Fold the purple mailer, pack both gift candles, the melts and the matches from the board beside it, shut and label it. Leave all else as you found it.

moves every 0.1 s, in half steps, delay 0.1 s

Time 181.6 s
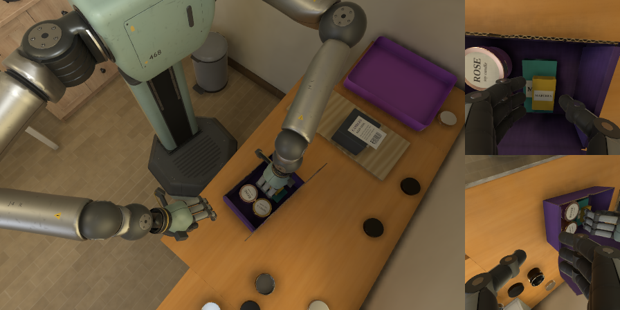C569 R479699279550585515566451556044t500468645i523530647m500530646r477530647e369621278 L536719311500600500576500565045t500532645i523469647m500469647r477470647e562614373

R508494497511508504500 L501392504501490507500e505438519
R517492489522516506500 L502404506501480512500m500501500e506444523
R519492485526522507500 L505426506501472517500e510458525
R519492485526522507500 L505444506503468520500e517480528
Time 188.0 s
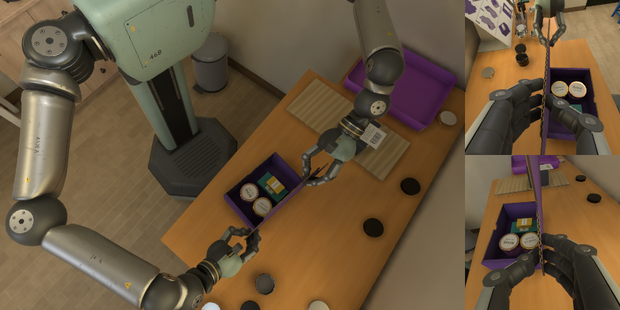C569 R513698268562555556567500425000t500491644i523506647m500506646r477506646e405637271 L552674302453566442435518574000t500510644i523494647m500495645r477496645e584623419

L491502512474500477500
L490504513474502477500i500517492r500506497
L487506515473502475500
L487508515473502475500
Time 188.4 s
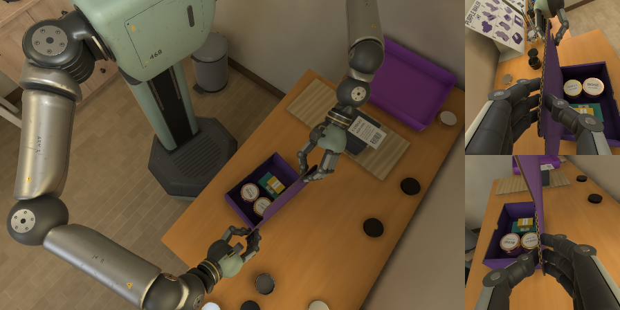C569 R514698268562555557567500426000t500491644i523505646m500506646r477507646e406637271 L551674304464560429440543567000t500510644i523492648m500494645r477497645e585627430

L487512513472502474500
Ri500489495r500488494 L489514511472500474500t500480490i500520490m500509496r500504498
L489516511472500474500
R500498503 L489518511472502474500
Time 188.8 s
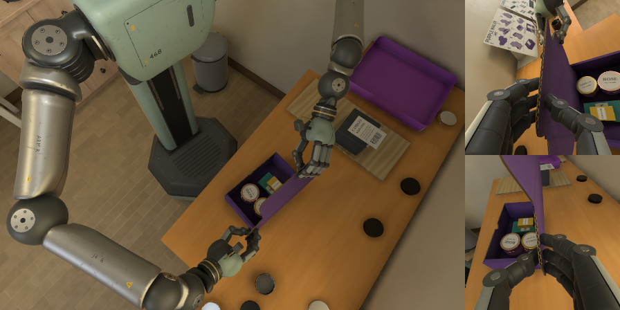C569 R513698268562555556567500426000t500491644i523504646m500506646r477507646e406637271 L549675306474550417449566555000t500509644i523491648m500494645r477497644e584631439

L490520510472502474500
L492520509473500473500e492526519
L493522508473500473500e493524513
L492522506472502474500
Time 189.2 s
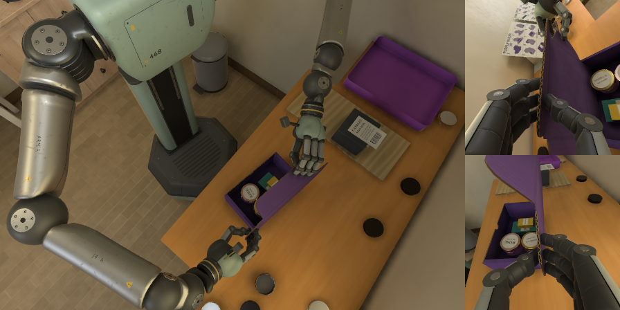C569 R513698268562555556567500426000t500491644i523505647m500506646r477507646e406637271 L548677308482535408464584540000t500509644i523492647m500494645r477496645e582637446

L494524505471502472500
L494524505472500471500
L495524504472500471500
L497522502472500474500t500482491i500520491m500510496r500507497
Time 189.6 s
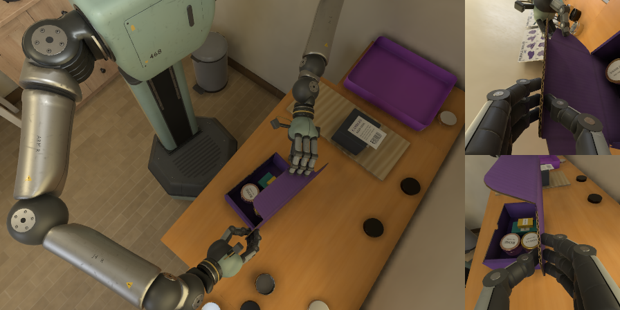C569 R514698268562554556567500426000t500491644i523505647m500506646r477507646e406637271 L547680309487518402481596520000t500509644i523493647m500494645r477495645e580644449

L497522502471500472500
L497522500471500472500
L497522500472500474500
Ri500487494m500491496 L497522500471500472500
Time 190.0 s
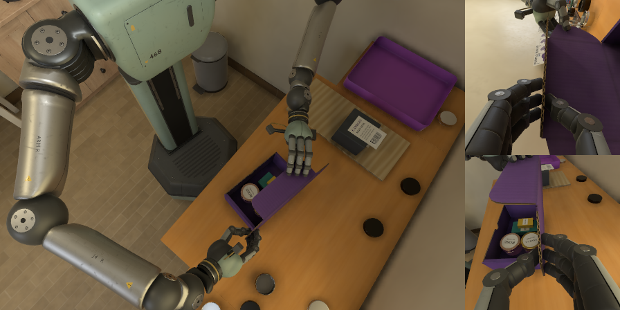C569 R513698268562554556567500426000t500491644i523506647m500506646r477507646e406637271 L547683309489499401500600499000t500509644i523494647m500494645r477495645e577652448

L499520498471500472500e485540468
L500520497472500474500
L499518496472500474500
L499516496478500479500
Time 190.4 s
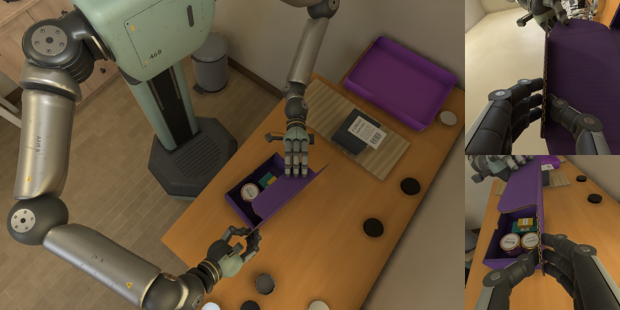C569 R513698268562554556567500426000t500491644i523506647m500506646r477507646e406637271 L547686309487480403519596478000t500509644i523494647m500494645r477494645e574660443

L499508498489500489500
L497500500504500502500
L496492501517500515500
L494486502526500523500
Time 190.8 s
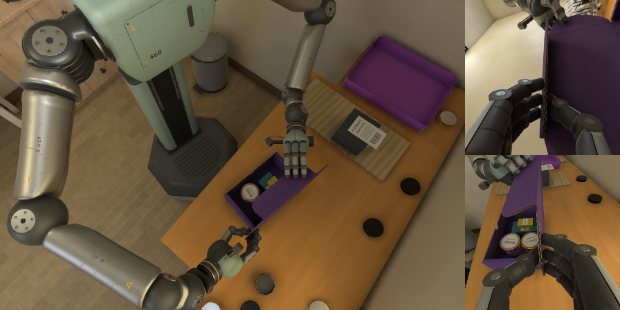C569 R514698268562554557567500426000t500491644i523506647m500506646r477507646e406637271 L547687309486477404522594474000t500509644i523495647m500494645r477494646e572664440

L495486504530500525500
L496486501531500524500
L497484500528500523500t500481489i500516492m500509496r500509496
L497484500528500523500e519456508
